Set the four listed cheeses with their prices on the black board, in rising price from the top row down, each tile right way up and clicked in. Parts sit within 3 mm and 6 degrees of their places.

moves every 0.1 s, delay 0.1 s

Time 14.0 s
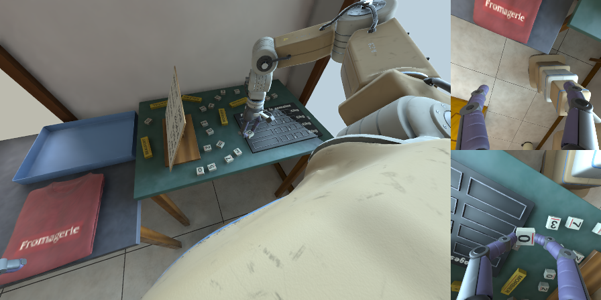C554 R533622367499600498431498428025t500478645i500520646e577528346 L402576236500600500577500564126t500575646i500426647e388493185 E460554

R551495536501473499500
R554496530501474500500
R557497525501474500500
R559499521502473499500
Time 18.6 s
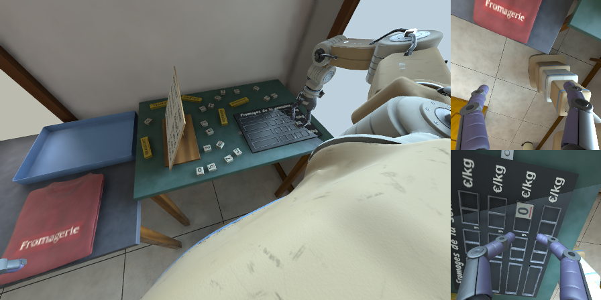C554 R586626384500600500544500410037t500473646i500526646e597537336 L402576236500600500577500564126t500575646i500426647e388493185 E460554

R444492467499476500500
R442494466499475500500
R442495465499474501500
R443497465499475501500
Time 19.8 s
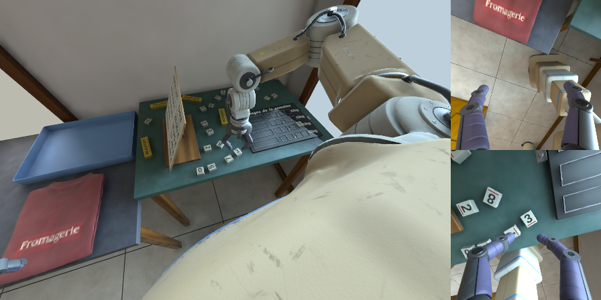C554 R511625343502600501600498501038t500473646i500527647e560531350 L402576236500600500577500564126t500575646i500426647e388493185 E460554

R451510471500478501500
R461510476500482501500
R471509482500486501500
R482506488500491501500
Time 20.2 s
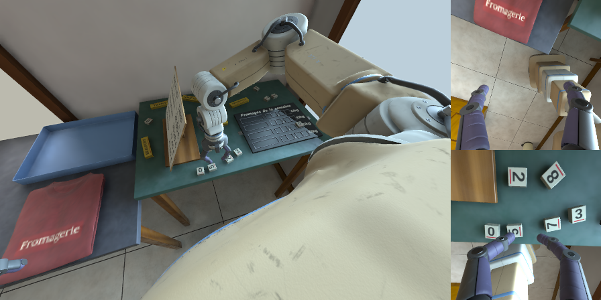C554 R492630331501600501595499532038t500473646i500527647e537534348 L402576236500600500577500564126t500575646i500426647e389493185 E460554

R492503494500495501500
R498501498
hold
R501499499
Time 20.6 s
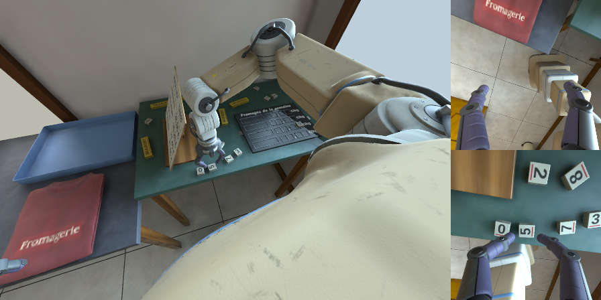C554 R488632329500600501593499538038t500473646i500527647e531536346 L402576236500600500577500564126t500575646i500426647e388493185 E460554

hold
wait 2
R502499501
R503499501
hold
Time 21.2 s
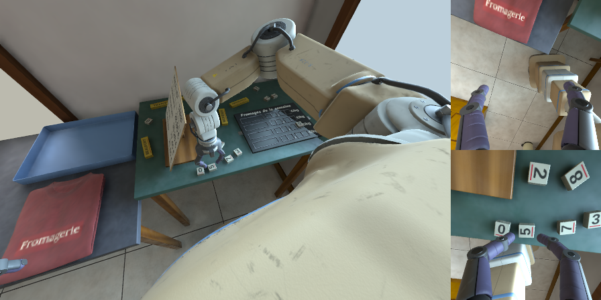C554 R488632330500600501593499538038t500473646i500527647e531536346 L402576236500600500577500564126t500575646i500426647e388493185 E460554

R501499500
hold
hold
R502506499
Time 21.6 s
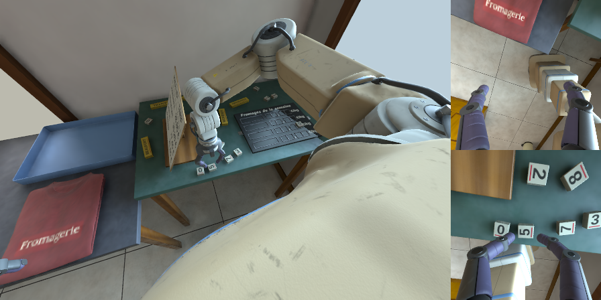C554 R488632330500600501593499538038t500473646i500527647e531536346 L402576236500600500577500564126t500575646i500426647e388493185 E460554

R502514499
R502514499
R502510499t500505500i500494500
R501505499
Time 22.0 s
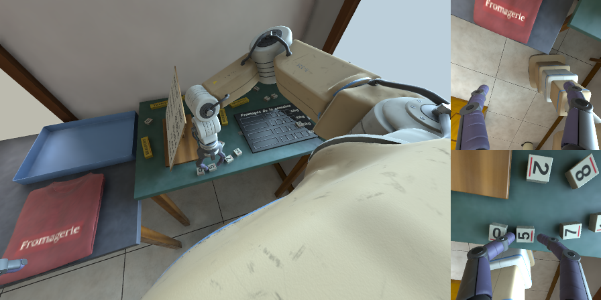C554 R489637329501600501593499538038t500473646i500527647e531539346 L402576236500600500577500564126t500575646i500426647e388493185 E460554

Rt500505500i500494500
Rt500502500i500497500
Rt500512496i500481493
Rt500524489i500464482
Rt500533482i500454470
R501498500t500532483i500455472
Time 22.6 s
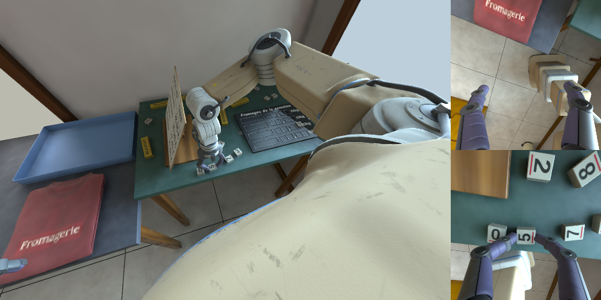C554 R488638329500600501593499538027t500478646i500521646e530540346 L402576236500600500577500564126t500575646i500426647e388493185 E460554

R501490499i500454471
R503480500500501500500t500531484
R510475505500505500500
R519475512500510500500
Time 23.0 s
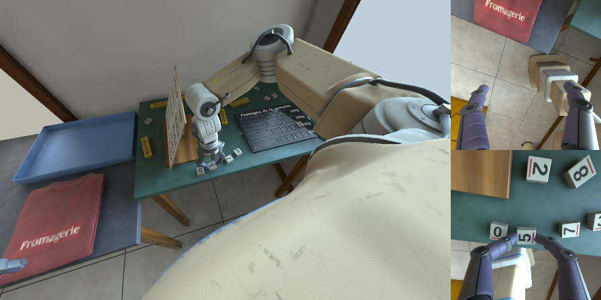C554 R489633330500600501593500536025t500479645i500521646e534536347 L402576236500600500577500564126t500575646i500426647e389493185 E460554

R530480520500517500500
R541485526499523500500e545489507
R550490529499526500500
R553492529500527499500
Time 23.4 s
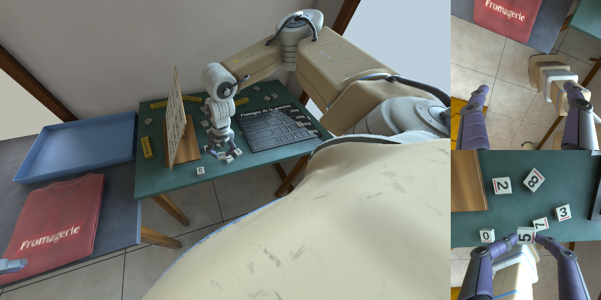C554 R501625338500600500599500514025t500479645i500521646e547532350 L402576236500600500577500564126t500575646i500426647e389493185 E460554

R554495528500528499500
R554496527500528500500
R556497526500528499500
R555499524500527499500
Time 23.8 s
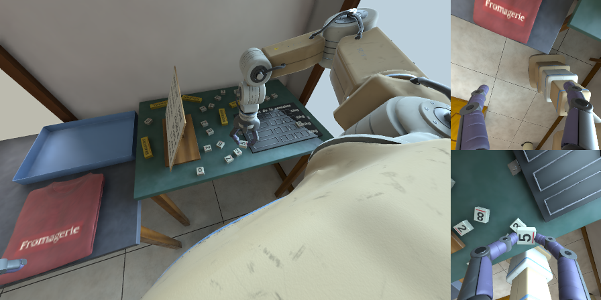C554 R524623351500600500596500471025t500479645i500521646e573532348 L402576236500600500577500564126t500575646i500426647e388493185 E460554

R556500524501528499500
R557501523501528499500
R556502521501527499500
R556504520501528499500
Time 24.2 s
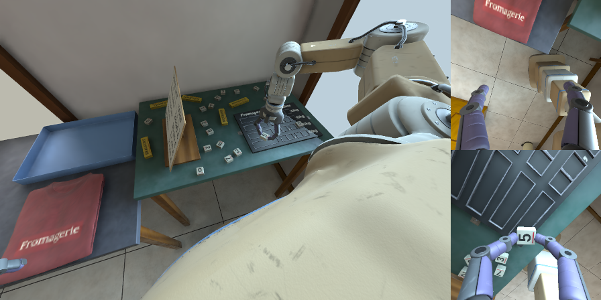C554 R549624361500600499576499435025t500479645i500521646e592535339 L402576236500600500577500564126t500575646i500426647e388493185 E460554

R553507517501527500500
R550508514500524500500
R541508510500520499500
R529507506501515499500
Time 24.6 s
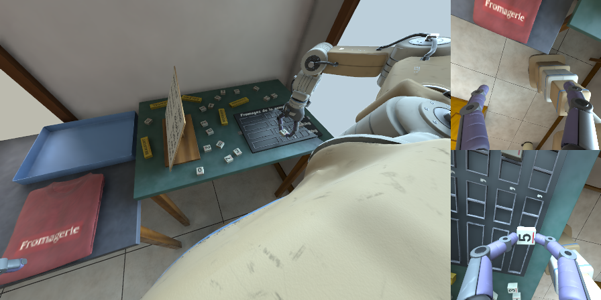C554 R572627369499600499544499410025t500479645i500521646e603538331 L402576236500600500577500564126t500575646i500426647e388493185 E460554

R518505503501509499500
R510502501501505499500
R504500500
hold
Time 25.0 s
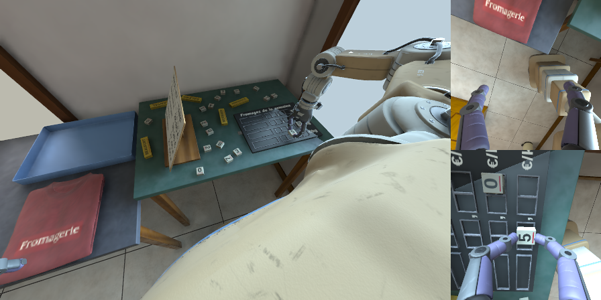C554 R582630371500600499528499404025t500479645i500521646e605539329 L402576236500600500577500564126t500575646i500426647e388493185 E460554

hold
hold
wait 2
R498498498
hold
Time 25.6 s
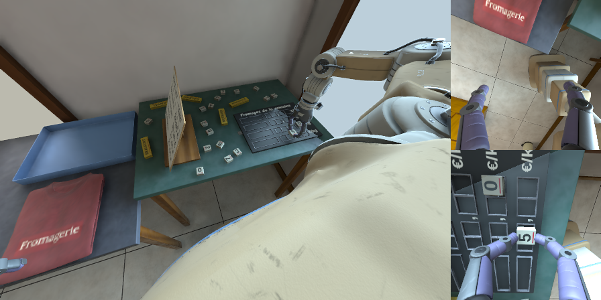C554 R582630371501600500528500404025t500479645i500521646e605539329 L402576236500600500577500564126t500575646i500426647e388493185 E460554

hold
hold
R499502498500501500500
R499506499500502500500
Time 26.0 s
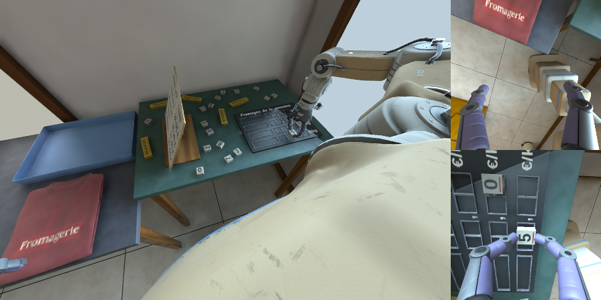C554 R581631371501600500528499404025t500479645i500521646e605539330 L402576236500600500577500564126t500575646i500426647e388493185 E460554

R499506499500502500500
R499505499
R500505498
R500505498
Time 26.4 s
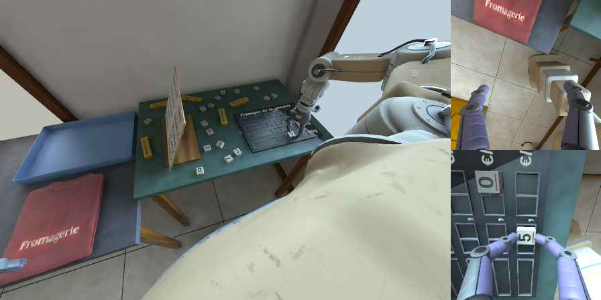C554 R581634371501600499526499403025t500479645i500521646e604539330 L402576236500600500577500564126t500575646i500426647e388493185 E460554

R500506499
R500507499
R500506498
hold
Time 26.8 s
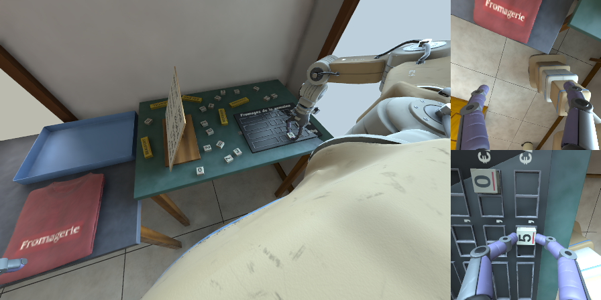C554 R581636372501600500526500403025t500479645i500521646e604540332 L402576237500600500577500564126t500575646i500426647e388493186 E460554

hold
R500502499t500524489i500463481
R500499498t500509497i500486496
R500497498t500499500i500501500
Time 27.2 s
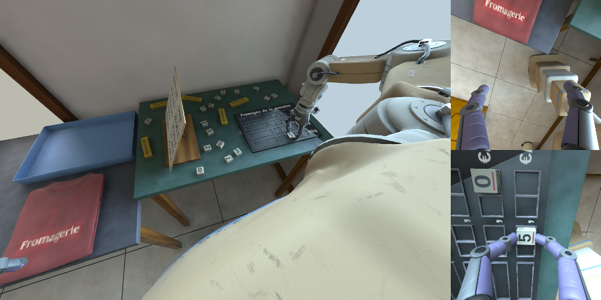C554 R581635372501600499526499403025t500479645i500521646e603539332 L402576237500600500577500564126t500575646i500426647e388493186 E460554

R500495498t500497500i500503500
R499488498t500496500i500504500
R498482498t500497500
R489480496i500503500
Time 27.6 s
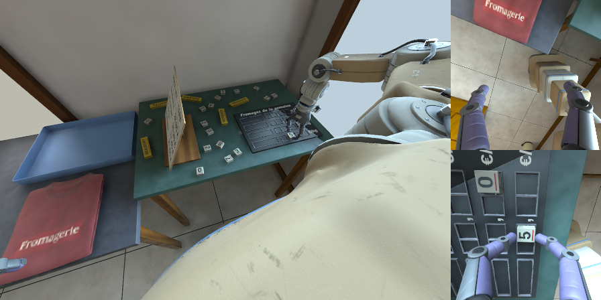C554 R581631371500600500526500403034t500475645i500525646e605539330 L402576236500600500577500564126t500575646i500426647e388493185 E460554

R478482492t500498500i500503500
R463485487500501500500t500498501
R451488483t500498501
R444490479t500498501
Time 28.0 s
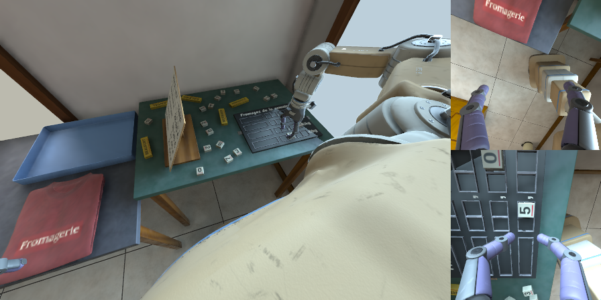C554 R566625367501600500525500403039t500472646i500528646e601538333 L402576237500600500577500564126t500575646i500426647e388493185 E460554

R441491475499501500500
R441494472e465493523
R440496471500501501500e458489523
R442497471e452489521
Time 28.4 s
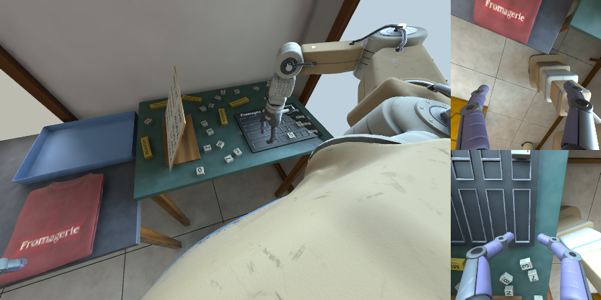C554 R543623357501600500524500403040t500471646i500528646e591536340 L402576237500600500577500564126t500575646i500426647e388493185 E460554

R441498470499501501500e443488519
R443500469499502500500e441491516
R443501468e439496511
R444503466500501501500e438501505
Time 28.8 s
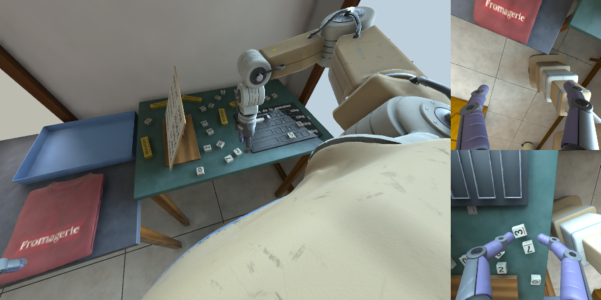C554 R518623345501600500523500403040t500471646i500528646e568531349 L402576236500600500577500564126t500575646i500426647e388493185 E460554

R446505466500501501500e438504499
R449508467
R455511469500501501500
R465511474500501501500
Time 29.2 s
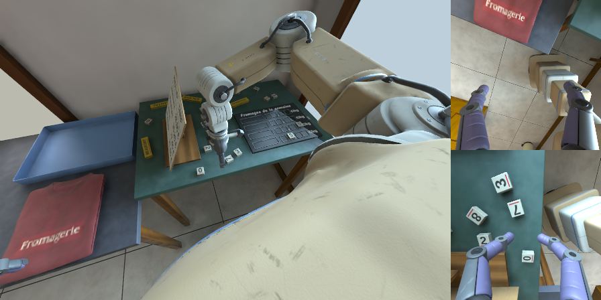C554 R494627330501600500521500402040t500471646i500528646e540533349 L402577236500600500577500564126t500575646i500426647e388493185 E460554

R474509479
R485506486
R493503493
R498501497
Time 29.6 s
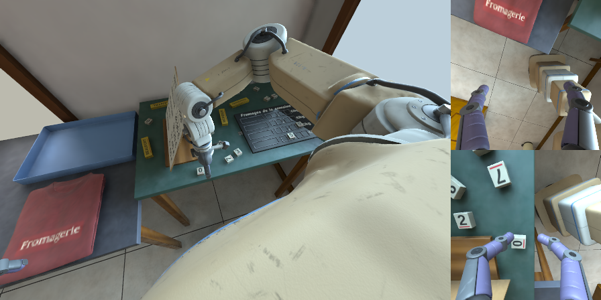C554 R484631323501600500521500402040t500471646i500528646e526537345 L402577236500600500577500564126t500575646i500426647e389493185 E460554

hold
hold
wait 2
R502499500
R503499501
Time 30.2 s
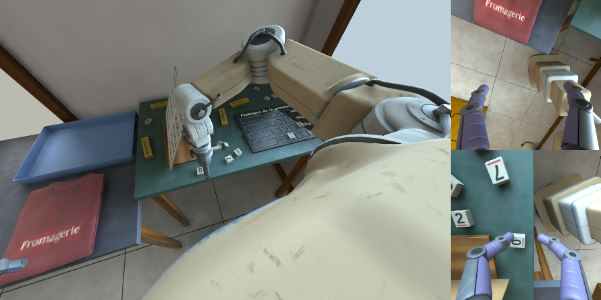C554 R484632322500600500521500402040t500471646i500528646e525538344 L402577236500600500577500564126t500575646i500426647e388493185 E460554

hold
hold
hold
R491504490500501500500
